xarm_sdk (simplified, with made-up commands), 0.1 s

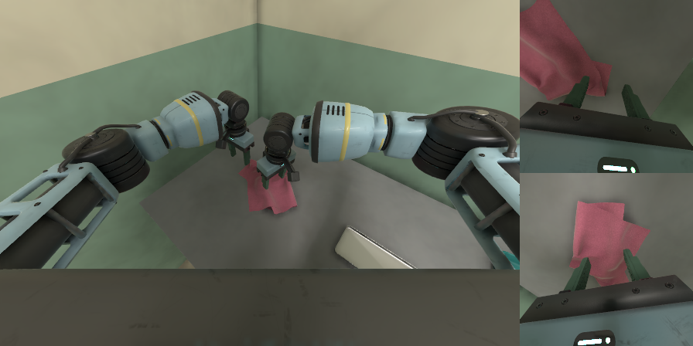R 497 -46 101, 6 1 -100, -62 78 -3, 60. L 606 75 97, 0 -1 -100, 64 77 0, 60. Base. Head 0 52. Camera 154 0 572, 62 0 -78, 0 -100 0
right.set_servo_cartesian([497.5, -46.3, 101.1, -178.5, 3.0, -141.4])
right.set_gripper_position(462)
left.set_servo_cartesian([606.3, 75.2, 96.7, -179.7, 0.4, 140.4])
left.set_gripper_position(464)
base.move(0.0, 0.0, 0.0)
head.move(0.0, 51.6)

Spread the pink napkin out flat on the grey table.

right.set_servo_cartesian([482.7, -22.9, 99.9, -178.9, 2.2, -151.0])
left.set_servo_cartesian([605.8, 75.0, 97.2, -179.8, 0.4, 140.0])
base.move(0.0, -0.1, 0.0)
head.move(-0.1, 51.7)
